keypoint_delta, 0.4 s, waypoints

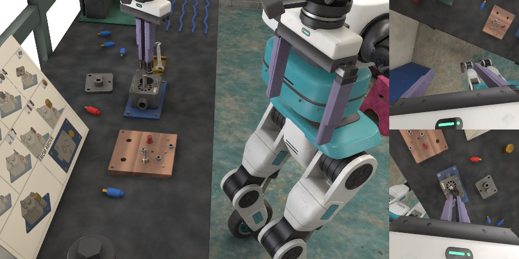R -99 586 1030, 0 100 0, -83 0 56, 11. L 197 422 577, 0 100 0, -44 0 90, 128. Base. Camera 727, 4 63 78, 100 -6 0

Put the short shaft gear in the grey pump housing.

R500510500491499506508500494 L500500500 B500500500
